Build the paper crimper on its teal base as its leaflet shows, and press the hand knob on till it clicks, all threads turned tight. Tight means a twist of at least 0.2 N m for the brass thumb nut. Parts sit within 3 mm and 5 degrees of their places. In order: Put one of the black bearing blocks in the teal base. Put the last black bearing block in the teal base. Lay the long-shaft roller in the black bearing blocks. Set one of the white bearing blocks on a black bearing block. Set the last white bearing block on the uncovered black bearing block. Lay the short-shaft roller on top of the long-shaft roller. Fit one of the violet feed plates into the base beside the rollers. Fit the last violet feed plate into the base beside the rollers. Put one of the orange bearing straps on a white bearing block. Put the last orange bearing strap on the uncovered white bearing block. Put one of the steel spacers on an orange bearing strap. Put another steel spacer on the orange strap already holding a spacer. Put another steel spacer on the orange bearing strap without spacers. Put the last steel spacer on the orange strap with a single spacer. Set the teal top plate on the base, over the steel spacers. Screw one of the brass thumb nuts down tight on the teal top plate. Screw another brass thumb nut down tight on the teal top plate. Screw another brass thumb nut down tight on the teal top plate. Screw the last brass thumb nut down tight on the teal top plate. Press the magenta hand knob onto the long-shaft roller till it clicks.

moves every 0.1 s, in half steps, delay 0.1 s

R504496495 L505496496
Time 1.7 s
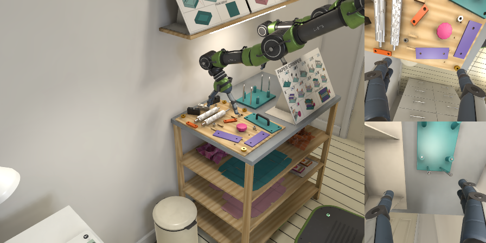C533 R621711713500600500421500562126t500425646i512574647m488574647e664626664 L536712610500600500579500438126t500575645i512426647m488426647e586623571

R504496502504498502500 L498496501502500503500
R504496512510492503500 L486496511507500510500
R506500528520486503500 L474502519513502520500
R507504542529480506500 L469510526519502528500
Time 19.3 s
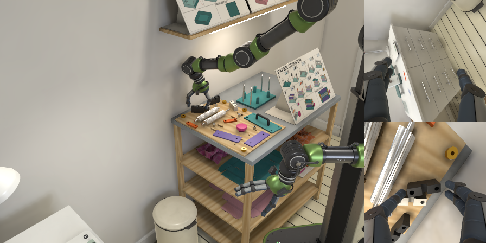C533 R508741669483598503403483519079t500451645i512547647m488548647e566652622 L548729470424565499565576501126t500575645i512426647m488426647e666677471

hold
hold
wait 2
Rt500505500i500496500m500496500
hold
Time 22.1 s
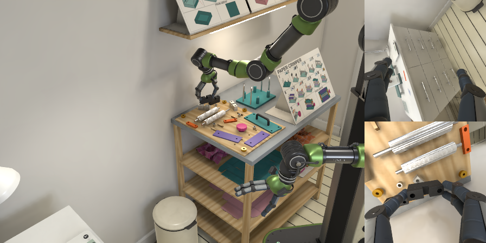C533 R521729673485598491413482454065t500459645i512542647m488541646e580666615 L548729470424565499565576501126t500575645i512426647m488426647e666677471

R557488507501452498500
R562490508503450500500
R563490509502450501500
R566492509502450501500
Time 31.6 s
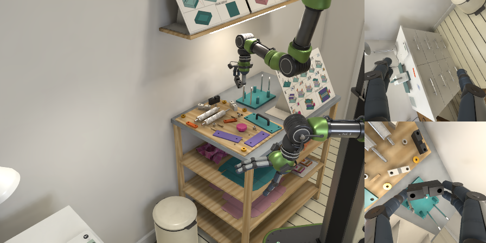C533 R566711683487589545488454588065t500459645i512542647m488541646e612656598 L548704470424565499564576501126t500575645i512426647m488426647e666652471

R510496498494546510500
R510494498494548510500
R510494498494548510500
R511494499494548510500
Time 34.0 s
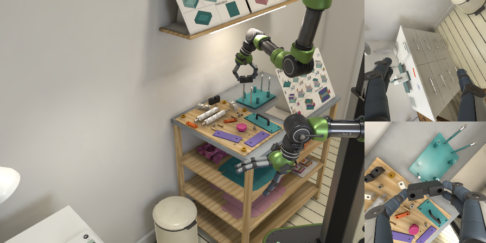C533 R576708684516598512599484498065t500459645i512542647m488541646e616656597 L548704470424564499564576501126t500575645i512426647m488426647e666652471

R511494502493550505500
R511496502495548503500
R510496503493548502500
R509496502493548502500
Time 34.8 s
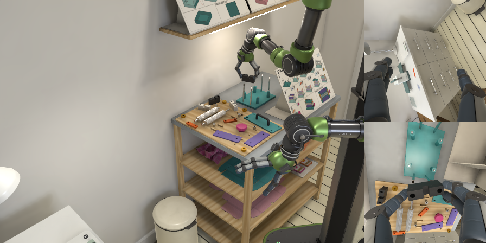C533 R579707685515599495583485446065t500459645i512542647m488541646e615656598 L548704470424564499564576501126t500575645i512426647m488426647e666652471

R507512501496534499500
R506516500496524499500
R503512500
R503506500
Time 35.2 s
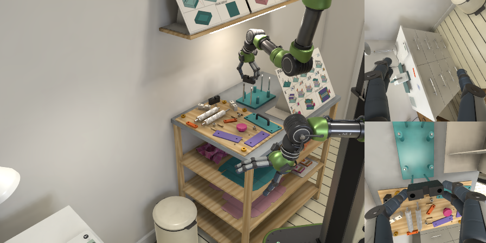C533 R580709686513598488570482430065t500459645i512542647m488541646e615656599 L548704470424564499564576501126t500575645i512426647m488426647e666652471

hold
hold
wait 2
R498500499502502501500
R495502496502506501500
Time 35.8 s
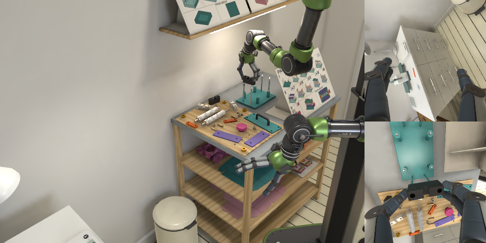C533 R580710686513598487568482429065t500459645i512542647m488541646e615656599 L548704470424564499564576501126t500575645i512426647m488426647e666652471

R493502496503506503500
R494502498504506501500
R496504499
R500506497
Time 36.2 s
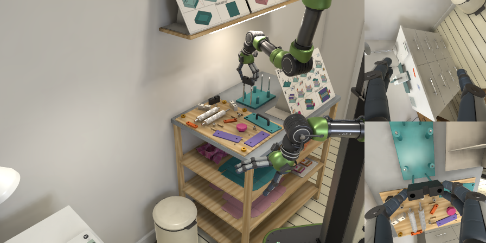C533 R579711686511599488566484427065t500459645i512542647m488541646e615656599 L548704470424564499564576501126t500575645i512426647m488426647e666652471

R500510497
R501510498
R501510498
R501508498
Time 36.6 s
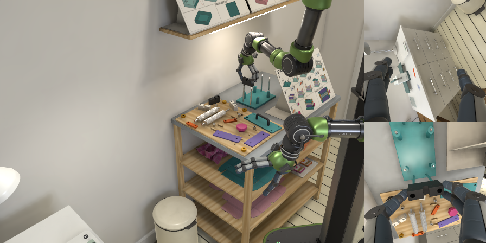C533 R578713686511599489565484426065t500459645i512542647m488541646e615656598 L548704470424564499564576501126t500575645i512426647m488426647e666652471

R503506497
hold
hold
R501498498
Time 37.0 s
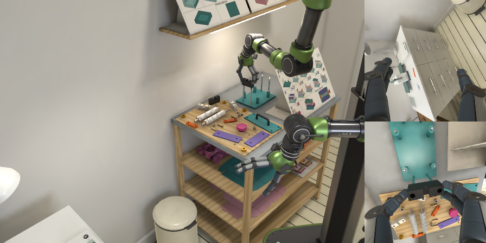C533 R578714686512599489566484426065t500459645i512542647m488541646e615656598 L548704470424565499564576501126t500575645i512426647m488426647e666652471

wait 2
R501520498
R501542498
R500562497
R500572497
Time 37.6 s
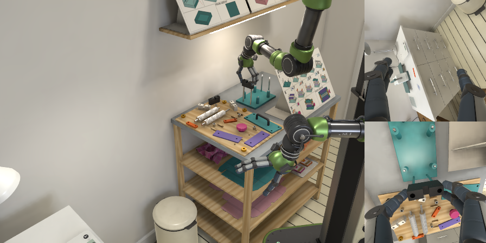C533 R578716686511599489565484426065t500459645i512542647m488541646e615656598 L548704470424564499564576501126t500575645i512426647m488426647e666652471

R500578500
R501580498
R501576498
R503568497
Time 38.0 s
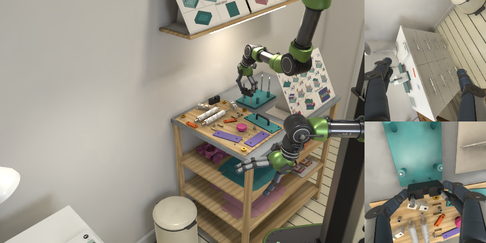C533 R578728686512599489565484426065t500459645i512542647m488541646e614655600 L548704470424565499565576501126t500575645i512426647m488426647e666652471

R501554498
R501536498
R500520497
L501500498
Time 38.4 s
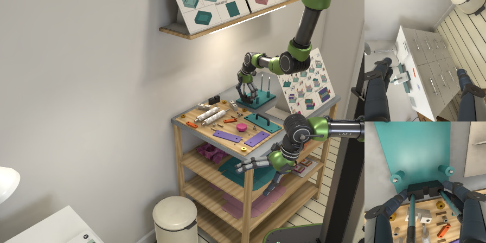C533 R578739686511599489566484426065t500460645i512542647m488542646e613655603 L548704470424564499564576501126t500575645i512426647m488426647e666652471

hold
hold
hold
hold
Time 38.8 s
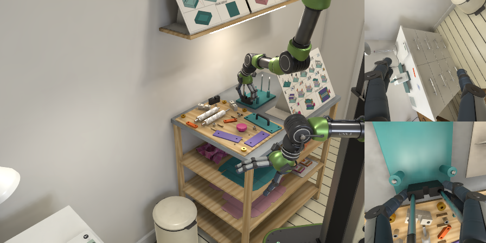C533 R578741686511599488566484427066t500459645i512542647m488542646e613655603 L548704470424564499564576501126t500575645i512426647m488426647e666652471

R501504496t500507500i500494500m500494500
Rt500501500i500500501m500500501
Rt500499500i500502500m500502500
R500498497t500497500i500503500m500503500
R501480496t500496500i500503500m500503500
R500454494t500494500i500504500m500504500
R498420496i500504500m500504500
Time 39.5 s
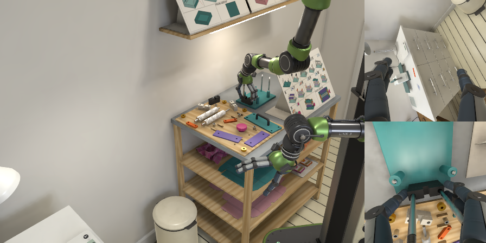C533 R578740686511599488566484427072t500456645i512545647m488545647e613655603 L548704470424564499564576501126t500575645i512426647m488426647e666652471

R498392496i500504499m500504499
R501380496i500500499m500500499
R503384497498500499500m500499500
R501402498i500498500
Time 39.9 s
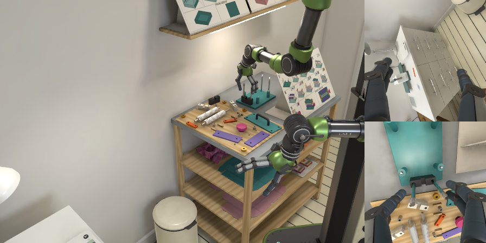C533 R578728686511599489566485426080t500452645i512549647m488549647e615656599 L548704470424565499564576501126t500575645i512426647m488426647e666652471

R501428498
R501456498
hold
hold
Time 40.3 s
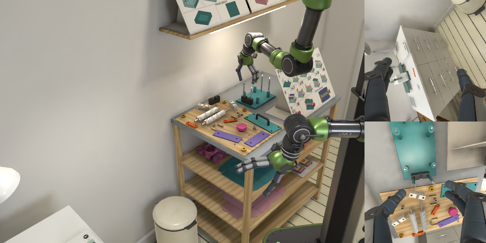C533 R578713685511599489566484426078t500452645i512547646m488548647e615656598 L548704470424564499564576501126t500575645i512426647m488426647e666652471

hold
hold
hold
B504503500
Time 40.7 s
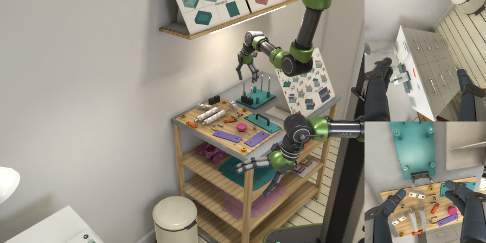C533 R578711685512599489566484426078t500452645i512547646m488547647e615656599 L548704470424564499564576501126t500575645i512426647m488426647e666652471

B513510500
B523518500
B528522500
B525519500
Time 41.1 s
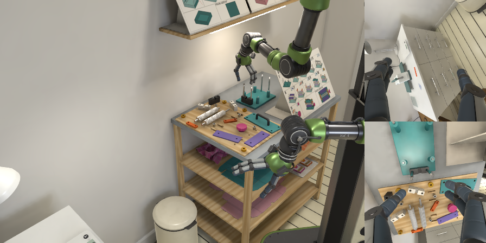C533 R573711680511599488566484426078t500452645i512547646m488547647e610656594 L543703465423564499564577500126t500575645i512426647m488426647e661652467

B514510501
hold
hold
hold
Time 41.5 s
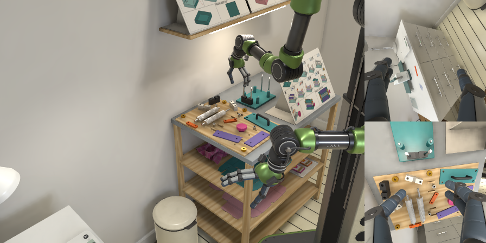C533 R565710673512599489566484426078t500452645i512547646m488547647e603656588 L536705458424565499565576501126t500575645i512426647m488426647e655652461

hold
hold
hold
hold
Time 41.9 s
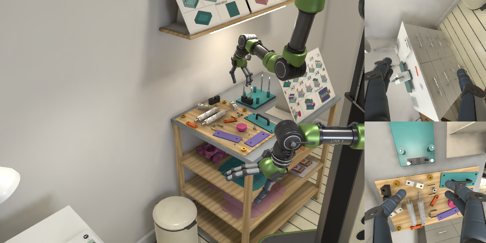C533 R568711676511599488566484426078t500452645i512547646m488547647e604656589 L538704460423564499564577501126t500575645i512426647m488426647e655652462

hold
hold
hold
hold
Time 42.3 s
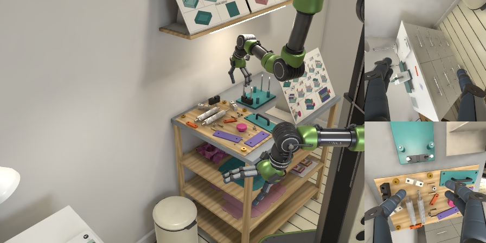C533 R567711675512599489566484426078t500452645i512547646m488547647e604656588 L537704459424565499565576501126t500575645i512426647m488426647e655652461

hold
R485498505500502503500t500503500i500497500m500498500
R469502515499504507500t500512500i500489500m500489500
R449518532497506513500t500513500i500487500m500488500
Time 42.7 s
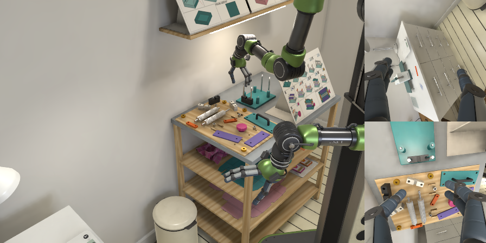C533 R566711676511599488565484426076t500453645i512546646m488547647e604656589 L537704460424564499564576501126t500575645i512426647m488426647e655652461

R437536546493508520500t500512500i500488500m500488500
R432552560494510529500t500512500i500488500m500488500
R430562566495514533500t500507500i500493500m500492500
R421564564500516531500t500506499i500495499m500495499
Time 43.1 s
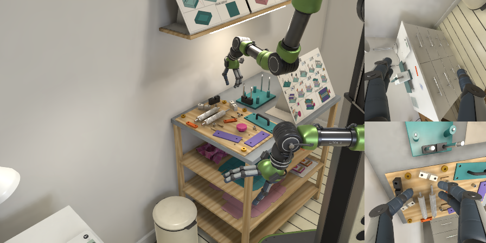C533 R555718684498599484564489424045t500469645i512531646m488532647e600653598 L537704460424564499564576501126t500575645i512426647m488426647e655652461

R415560553503516527500t500502500i500498500m500497500
R412554535508514515500t500505499i500497499m500496499
R418550519512512505500t500513497i500490498m500489498
R438546507510510498500t500501500i500500501m500499500
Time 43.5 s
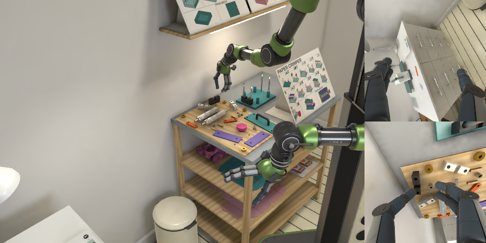C533 R540728693485598486558498418036t500474645i512527646m488527646e594648610 L537704460424564499564576501126t500575645i512426647m488426647e655652461

R462540501t500507498i500494499m500493499
R483526498t500494502i500502501m500503501
Ri500501501
R501502498503500500500
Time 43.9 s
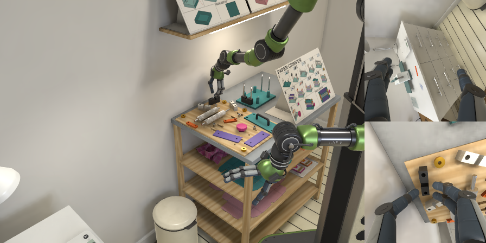C533 R533734693486598490555499416028t500478644i512523646m488523646e588644614 L537704460424565499565576501126t500575645i512426647m488426647e655652461

hold
hold
hold
R500514497
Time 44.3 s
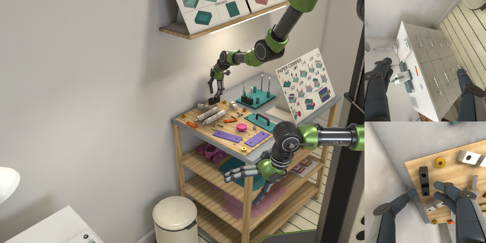C533 R534735693486599491555500416034t500474645i512525647m488525646e588644614 L537704460424564499564576501126t500575645i512426647m488426647e655652461

R498530499499500502500
R498540499
R500538500
R501526498
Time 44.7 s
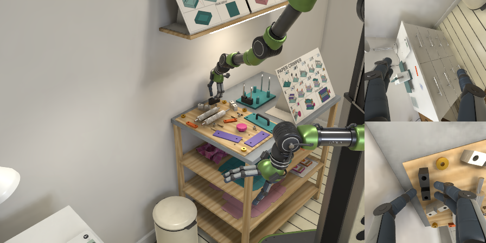C533 R533739693485598490555500416034t500474645i512525647m488525646e586641617 L537704460424565499565576501126t500575645i512426647m488426647e655652461

hold
hold
hold
hold
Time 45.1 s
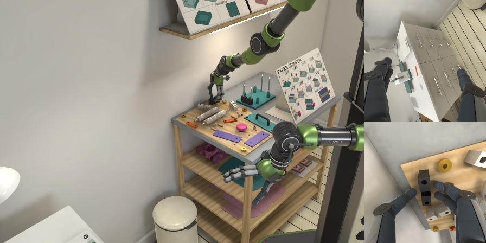C533 R533742693485598490555500416034t500474645i512525647m488525646e584639621 L537704460424565499565576501126t500575645i512426647m488426647e655652461

hold
Rt500505500i500495500m500496500
hold
Ri500494500m500496500
Rt500505500i500494500m500496500
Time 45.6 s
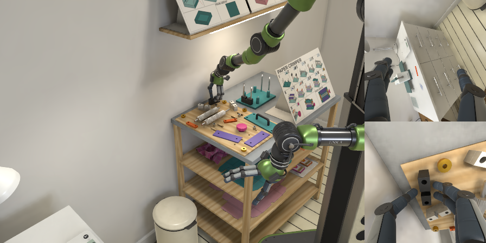C533 R533742693485598490555500416030t500476645i512523647m488524646e584639621 L537704460424565499565576501126t500575645i512426647m488426647e655652461

Rt500505500i500494500m500496500
Ri500494500m500496500
Rt500505500i500494499m500496500
Rt500499500i500499499m500496500
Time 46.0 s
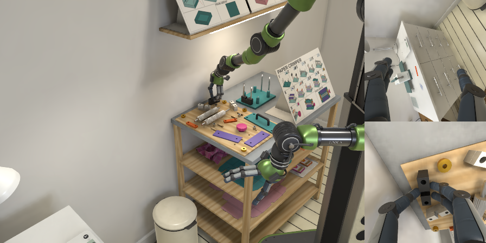C533 R533742693485598490555500416018t500482645i512516647m488518646e584639621 L537704460424565499565576501126t500575645i512426647m488426647e655652461

Rm500496500
Rt500505498i500495498m500498499
Rt500515494i500489496m500493497
Rt500523490i500483494m500487495
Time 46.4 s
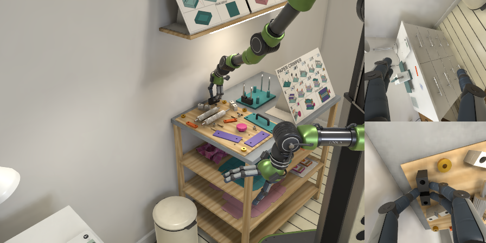C533 R533742693485598490555500416017t500482645i512515646m488515646e584639621 L537704460424565499565576501126t500575645i512426647m488426647e655652461

R503490497500498500500t500523489i500481493m500484494
R504474498500496500500t500521490i500481492m500484493
R507460498502488501500
R513456498503476500500
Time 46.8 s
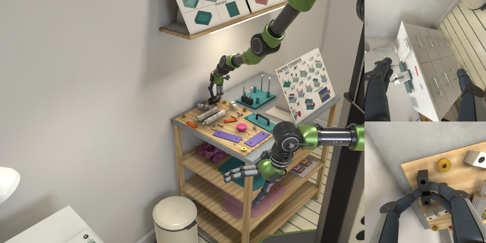C533 R533742693485598490555500417012t500486644i512514647m488515646e585640620 L537704460424565499565576501126t500575645i512426647m488426647e655652461

R518456500504464501500
R523462501504456501500
R524466502504452501500
R526470501503452500500
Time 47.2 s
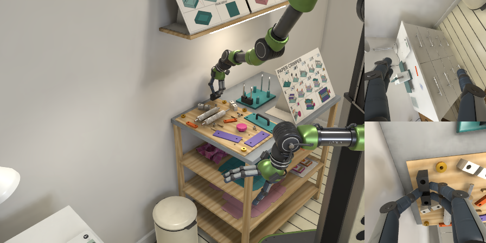C533 R535735694487599490567501425012t500486644i512514646m488515646e589643616 L537704460424565499565576501126t500575645i512426647m488426647e655652461

R524472502504452498500
R527476502504452498500
R527478502506450500500
R527478502506450500500
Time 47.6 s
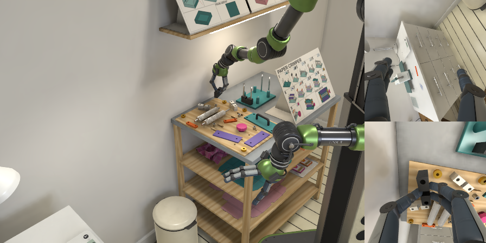C533 R539730694491599489586502450012t500486644i512514646m488515646e591643617 L537704460424565499565576501126t500575645i512426647m488426647e655652461

R527480502504450498500
R527480502504452498500
R529482504504452498500
R527482502504452495500
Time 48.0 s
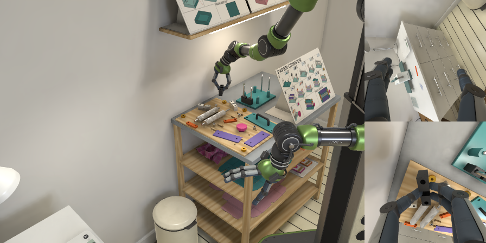C533 R543728695495599490596503473012t500486644i512514646m488515646e592641620 L537704460424564499564576501126t500575645i512426647m488426647e655652461

R527484502504452495500t500519491i500480491
R527484502504452495500
R527484502504452495500
R527484502504450495500
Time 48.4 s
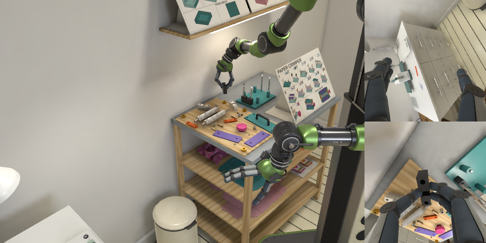C533 R548725696499600492600501501012t500486644i512514646m488515646e592639624 L537704460424564499564576501126t500575645i512426647m488426647e655652461

R526484504504450495500
R526486504504452495500
R526486504504452495500
R524488502505452494500
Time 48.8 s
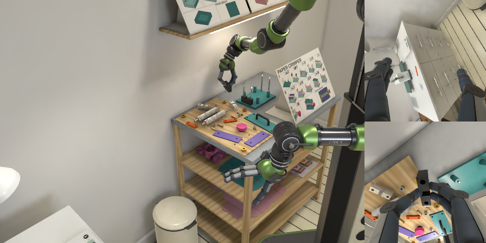C533 R553723697504600495594497533012t500486644i512514646m488515646e592636628 L537704460424564499564576501126t500575645i512426647m488426647e655652461

R524488502505452494500
R524488502504452493500
R524488502504452493500
R524488502504452493500
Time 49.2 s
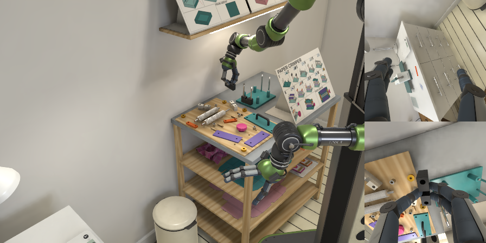C533 R557721698508600500582493557012t500486644i512514646m488515646e592634630 L537704460424564499564576501126t500575645i512426647m488426647e655652461

R523488504504452493500
R523488504504452493500
R523490504504452493500
R523492504502452491500
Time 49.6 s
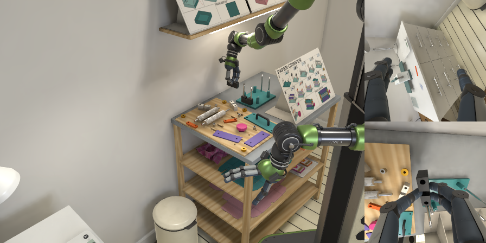C533 R560720699511599505565489575012t500486644i512514646m488515646e590632632 L537704460424564499564576501126t500575645i512426647m488426647e655652461

R523492504502452491500
R523490504503452490500
R520492504504460493500
hold
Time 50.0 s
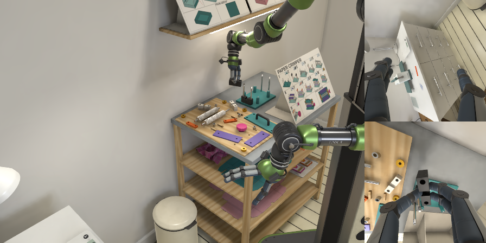C533 R564719700514598511537485591012t500486644i512514646m488515646e589630633 L537704460424565499564576501126t500575645i512426647m488426647e655652461

R507496501501488498500
hold
hold
Rt500518492i500479490
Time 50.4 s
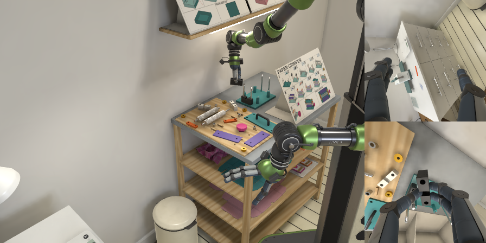C533 R565718700514598514527483595012t500486644i512514646m488515646e589631633 L537704460424565499565576501126t500575645i512426647m488426647e655652461

R503496497498498499500
R508494499501486496500
R514494502502470494500
R520494504504458493500
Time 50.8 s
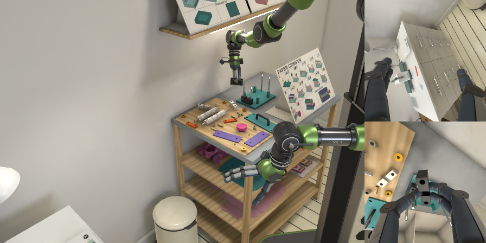C533 R566718701515598514524483596012t500485644i512514646m488515645e589630633 L537704460424565499564576501126t500575645i512426647m488426647e655652461

R522492505502454491500
R522492505502452491500
R522492505502452491500
R522494505502452491500
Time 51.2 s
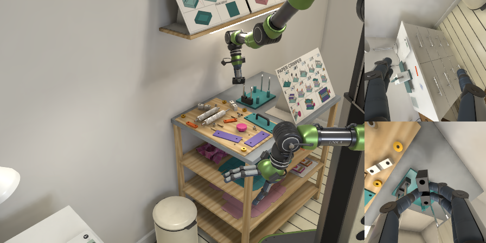C533 R569717702515597519499481598012t500485644i512514646m488515645e589632632 L537704460424565499565576501126t500575645i512426647m488426647e655652461

R522494505503452490500
R523494507503452490500
R523492507502452489500
R523492507501452490500
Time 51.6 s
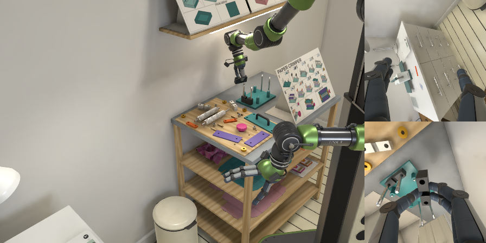C533 R572717703514596524474480595012t500485644i512514646m488515645e589634629 L537704460424565499565576501126t500575645i512426647m488426647e655652461

R523492507501452490500
R523494507501452490500
R525494505502452489500
R525494508501452490500
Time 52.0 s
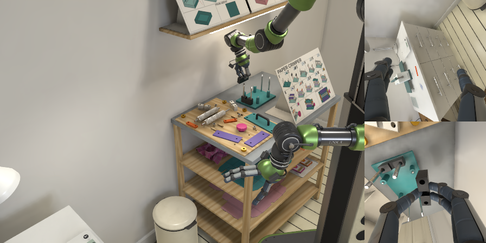C533 R576716705511595528445482581012t500485644i512514646m488514645e590637626 L537704460424565499565576501126t500575645i512426647m488426647e655652461

R526494507501452490500
R526492509501452490500
R528492508501452490500
R528492508501452490500
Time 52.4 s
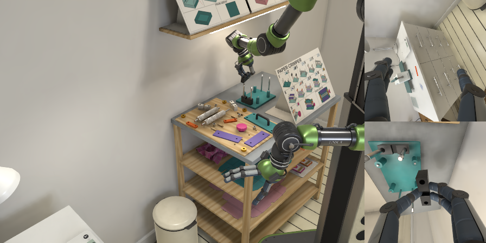C533 R580715707508595531423486563012t500485644i512514646m488514645e592640621 L537704460424565499565576501126t500575645i512426647m488426647e655652461

R529492506499452492500
R529492506499452492500
R530490508499452492500
R530490508499452492500
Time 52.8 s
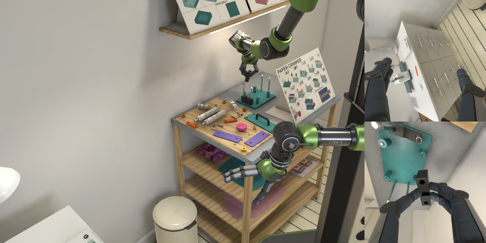C533 R584714708504594533408490539012t500485644i512514646m488514645e594644617 L537704460424565499565576501126t500575645i512426647m488426647e655652461

R533490507498452490500
R535488509498452490500
R536488507497452492500
R538486509497452492500
